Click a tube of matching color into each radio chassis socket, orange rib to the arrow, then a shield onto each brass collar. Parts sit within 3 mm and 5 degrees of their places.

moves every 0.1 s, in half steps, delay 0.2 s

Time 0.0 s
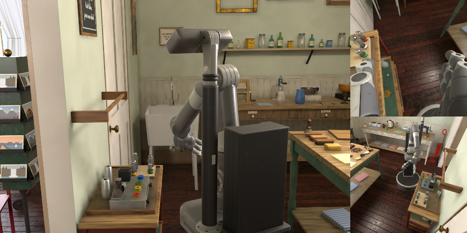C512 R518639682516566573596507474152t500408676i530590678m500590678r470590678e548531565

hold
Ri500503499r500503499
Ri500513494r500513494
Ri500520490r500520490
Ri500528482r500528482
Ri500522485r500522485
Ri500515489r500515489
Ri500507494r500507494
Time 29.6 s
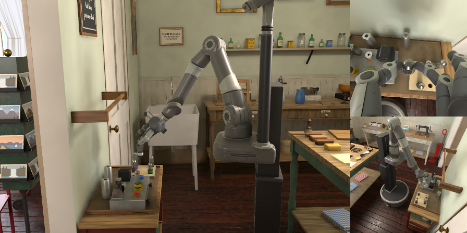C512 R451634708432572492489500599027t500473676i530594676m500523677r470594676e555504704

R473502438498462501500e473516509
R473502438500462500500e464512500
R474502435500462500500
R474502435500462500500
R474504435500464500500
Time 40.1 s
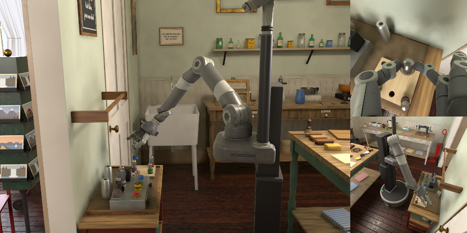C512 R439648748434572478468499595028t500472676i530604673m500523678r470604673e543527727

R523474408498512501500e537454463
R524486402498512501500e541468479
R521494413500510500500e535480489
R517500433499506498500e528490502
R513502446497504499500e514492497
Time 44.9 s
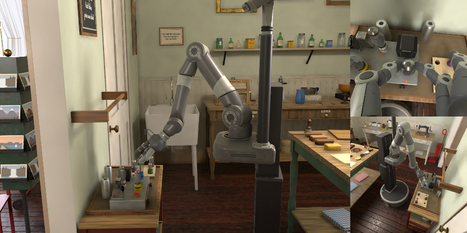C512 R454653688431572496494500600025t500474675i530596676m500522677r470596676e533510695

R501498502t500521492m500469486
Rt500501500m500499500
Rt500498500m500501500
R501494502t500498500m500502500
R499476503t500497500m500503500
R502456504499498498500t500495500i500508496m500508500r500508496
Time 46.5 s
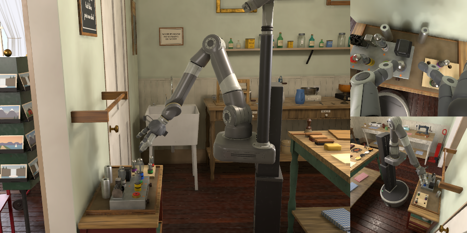C512 R455636695438577490484500599044t500465676i530624657m500532678r470624657e554501697

R504500507498496496500e522512538
R502494513501498497500e527514540
R502502513503498496500e532528562
R504514507502496495500e538556597
R503510505500496496500e554578619
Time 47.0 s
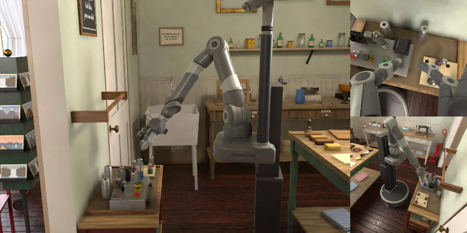C512 R457636698440580489482500598044t500465676i530625657m500532678r470625657e560504706

R501486515e572590616
R501474520501498502500e569576586
R500480518
R499492512499496498500
R500496509
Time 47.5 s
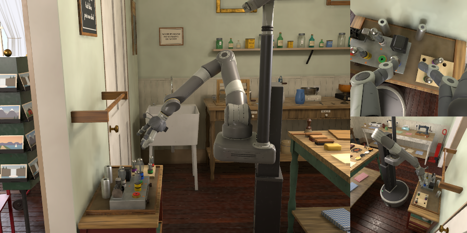C512 R457634701442581488479499598044t500465676i530625657m500532678r470625657e575522732

R506496524502494495500
R509498545504488489500
R511500557503484487500
R515506569503482485500
R518522579506478481500
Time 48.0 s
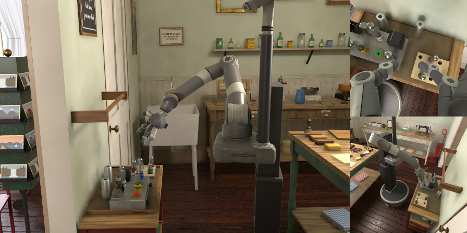C512 R459633709448584485472500596044t500465676i530625657m500532678r470625657e580530738

R515542578510476479500e480544526
R511568562511474478500
R506584538512476480500
R499594516513478482500
R497588504512480485500e434530507
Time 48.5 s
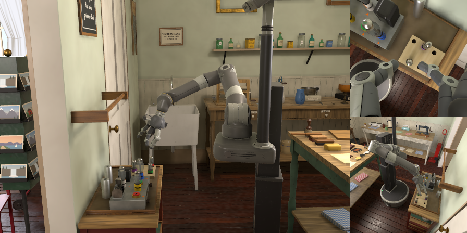C512 R463644727467593482452501588044t500465676i530625657m500532678r470625657e579542746

R498570501510486488500
R500546500505492493500
R500520500504496498500
hold
hold
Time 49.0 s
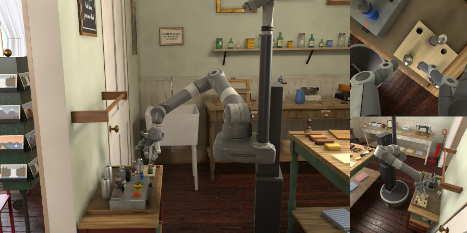C512 R463663729480597484440501580044t500465676i530625657m500532678r470625657e564550748

R499500498
R499506498
R499518498501500497500
R500528500
R500534500
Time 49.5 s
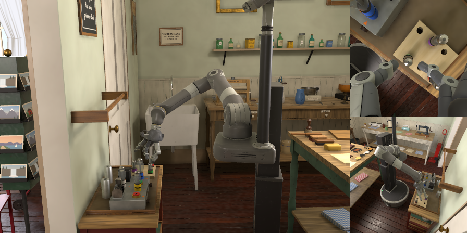C512 R463664729480597485440500580044t500465676i530625657m500532678r470625657e563550748

R500532500
R500526500
R500518500e498514505
R502512499
R500508500
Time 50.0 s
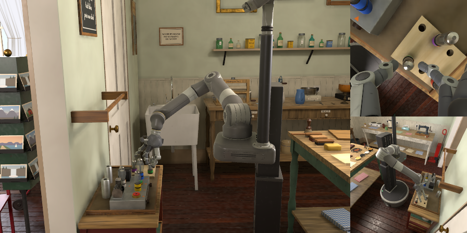C512 R463672728481597485440500580044t500465676i530625657m500532678r470625657e560554749

hold
R500500500
hold
hold
Rt500506500m500494500
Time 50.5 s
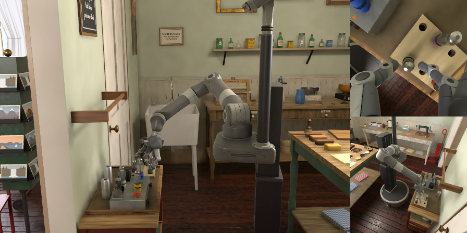C512 R463674728481597486440500580044t500465676i530625657m500532678r470625657e560555749

Rt500511500m500489500
Rt500511500
Rt500501500m500498500
Rt500504499i500496503m500494498r500496503
Rt500506498i500493506m500490497r500493506
R500492500t500508498i500493506m500489497r500493506
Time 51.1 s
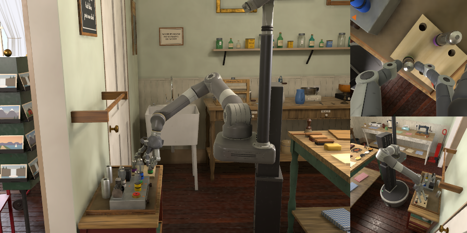C512 R463674728481597486440500580028t500473676i530624657m500524678r470624657e560555749

R500470500500506500500i500492506r500492506
R502446499500514500500t500507498i500492506r500492506
R502426499500524500500i500492506m500490497r500492506e523450484
R501418497500532500500i500492505r500492505e523444479
R499416498500534500500i500492505r500492505e522440473
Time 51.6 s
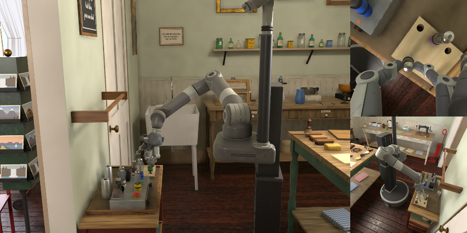C512 R463667729480597487444500583024t500475675i530614665m500522677r470614665e562550748

R501420497500534500500i500492505r500492505e519442470
R501422497500536500500i500492504r500492504e518444469
R499424498500536500500e515446468
R499426498500536500500
R501430497499536498500i500495502r500495502
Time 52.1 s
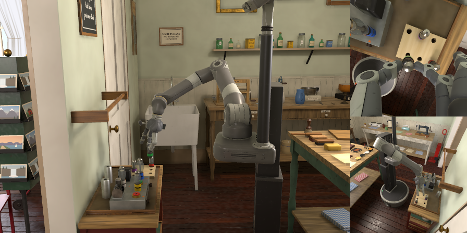C512 R463645728477597494474499597024t500475675i530603673m500521677r470603673e568534740

R500432496499536498500
R496432488500534500500e508456462
R497438477500536500500
R495446464500536500500
R491456451500536500500
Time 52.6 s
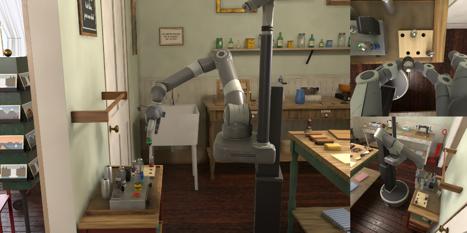C512 R463626727476597502509500600024t500475675i530595676m500521677r470595676e570520730

R490466445500534500500
R489476438500534500500e476468454
R490484436500536500500e473474455
R489490434500536500500
R489492434500536500500
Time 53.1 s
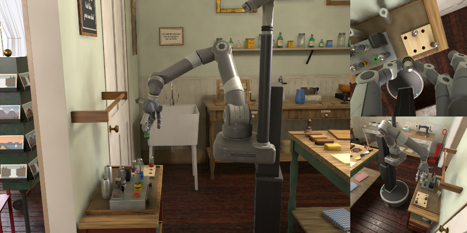C512 R461614714478597510542500591024t500475675i530595676m500521677r470595676e566509716

R490496436500536500500
R490498436500536500500e461488464
R489502434500534500500e460494471
R489504434498534501500
R489508434498536501500
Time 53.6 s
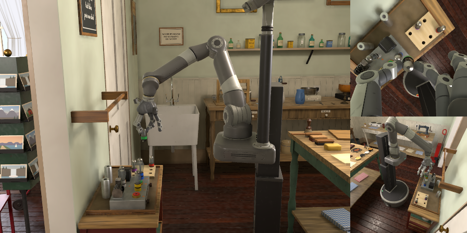C512 R458613694484597518573499568024t500475675i530595676m500521677r470595676e554503702

R489510438500534500500
R492512453500526500500
R494514465500520500500
R496516471499516498500e472502472
R496516471500514500500e479488441
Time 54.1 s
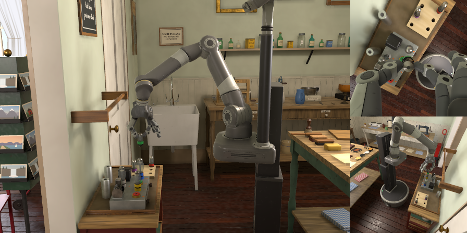C512 R455615680489597522589500546023t500475675i530595676m500521677r470595676e545503695

R496514475500514500500e487482426
R498512483500512500500e491482426
R497514490500510500500e491488433
R497512490500510500500e491492437
R497514486500510500500e491496442
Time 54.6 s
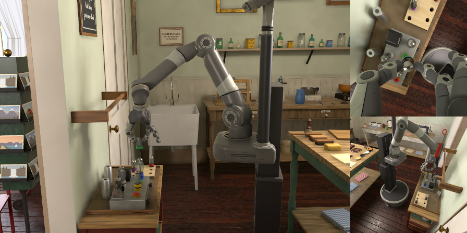C512 R454620673493597523595499533023t500475675i530595676m500521677r470595676e540501681

R497514486501510502500e492498444
R499516489501510502500e490500445
R499520494500512500500e488502446
R499524494500512500500e484506447
R498524496500512500500e484510450
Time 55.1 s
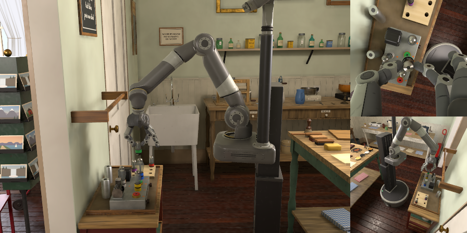C512 R453624669495597524598500522023t500475675i530595676m500521677r470595676e536500662

R498524496500512500500e484510454
R498524496500512500500e484512454
R499534498500516500500e477520446
R499550498500524500500e468530433
R499560498503528501500e460540426
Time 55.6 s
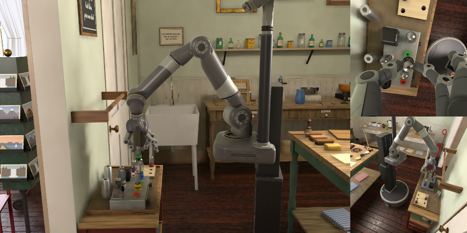C512 R453631668498597523599500511023t500475675i530595676m500521677r470595676e532502651

R500570500503530501500e454550422
R500576500501532502500e452560428
R499568503500526500500e458556445
R499552503500516500500e470542464
R503528501e486522480
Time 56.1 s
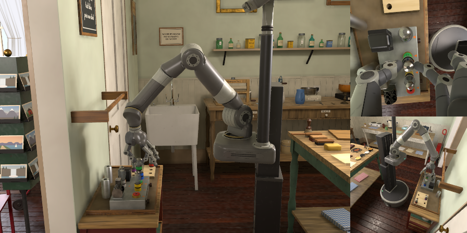C512 R453648668504597524599500484023t500475675i530595676m500521677r470595676e521514632

hold
R503498501500502500500
hold
R498500501
R500502500t500510497i500502499m500484495r500502499
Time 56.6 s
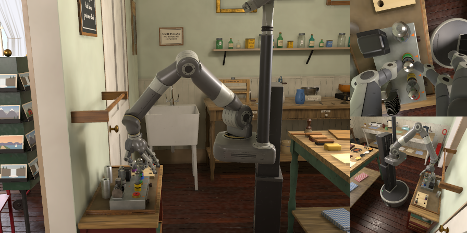C512 R453655668506597524597500477023t500475675i530595676m500521677r470595676e517520627

R500508500t500523491i500506497m500467484r500506497
R499516498499500503500t500536482m500450468e493510490
R499518498t500539479i500502499m500447463r500502499e495514485
R500514500i500497501m500446463r500497501e495514485
R502512499i500496502r500496502e494514488
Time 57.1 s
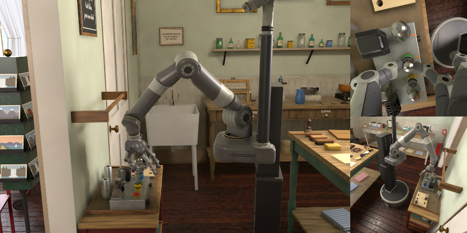C512 R453657668506597523597500476021t500476675i530599674m500521677r470599674e516522626

R500512500i500496502m500445463r500496502e494512488
R500510500e496512488
R500508500e496510488
hold
hold
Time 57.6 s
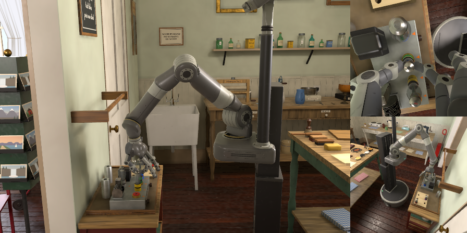C512 R453661668505597523597500476020t500477674i530596676m500521677r470596676e514525622

hold
R500508500
R500516500e493516490
R500518500e494520483
R502522499e492522484
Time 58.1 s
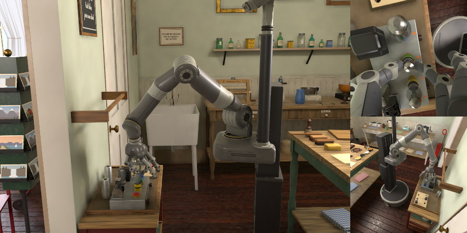C512 R453662668505597523597500476020t500477674i530595676m500521677r470595676e514526621

R500524500e491520487
R502524499e492520488
hold
hold
hold
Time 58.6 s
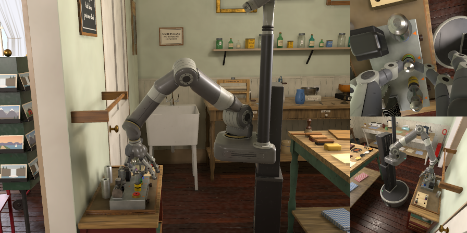C512 R453663668505597523597501476020t500478674i530595676m500521676r470595676e513529618

R504518498
R504510498e498510487
R502502499e503510483
R502496499e504506487
R502494499500500500500
